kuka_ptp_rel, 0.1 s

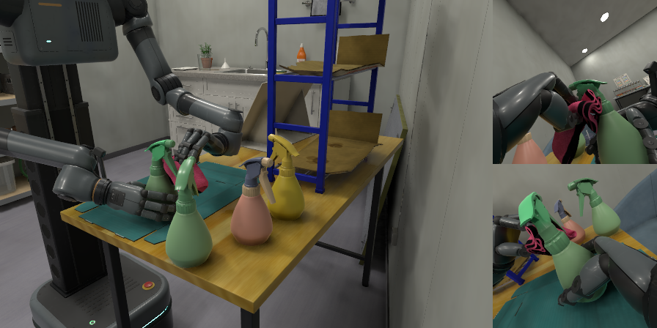R joints -4 24 -37 93 65 -2 29, 506 -31 45, 24 91 -34, 97 -25 1, 85, tips 17 -4 124, 29 101 125, 6 93 125, -17 94 121. L joints 17 10 -8 69 116 -68 -89, 544 -13 142, 11 -89 -44, -27 40 -88, 6, tips 13 -27 123, 24 -49 124, 6 -51 126, -13 -49 121. Torso joints 729. Base. Camera 1148 -534 413, -58 75 -34, 79 61 -1

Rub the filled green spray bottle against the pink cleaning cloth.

R: PTP_REL {A1 0.28, A2 0.08, A3 -0.17, A4 -0.27, A5 0.17, A6 0.12, A7 0.11}
R: GRIP(70.5)
R: SET_ring({ring_x -0.1, ring_y -2.5, ring_z 0.0})
L: PTP_REL {A1 1.49, A2 -0.55, A3 0.56, A4 -3.34, A5 0.16, A6 -0.99, A7 -1.54}
L: GRIP(0.0)
